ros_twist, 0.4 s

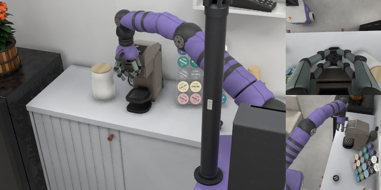R 352 601 214, 0 0 -100, 0 100 0, 17, tips 19 -16 146, 18 17 147, -18 17 147, -18 -17 147. Camera -992 -57 1069, 77 34 -54, 38 -92 -5

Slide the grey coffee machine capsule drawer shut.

twist: {linear: {x: -0.059, y: 0.001, z: 0.013}, angular: {x: 0.00, y: 0.00, z: 0.00}}
gripper: {position: 0.047}
thumb: {thumb_x: 0.000, thumb_y: -0.042, thumb_z: 0.000}
index: {index_x: 0.000, index_y: 0.040, index_z: 0.000}
middle: {middle_x: 0.000, middle_y: 0.043, middle_z: -0.001}
ring: {ring_x: 0.000, ring_y: -0.042, ring_z: -0.001}
